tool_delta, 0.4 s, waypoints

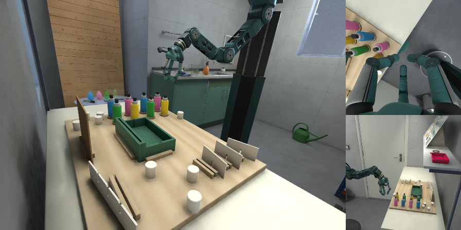R -12 116 872, -20 98 1, 76 15 63, 22, tips 0 -20 153, 17 10 153, -17 10 153. Base. Camera 1158, 3 35 94, 100 -8 0

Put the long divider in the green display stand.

R495497502499500500499t500500500i500500500m500500500 B567506604
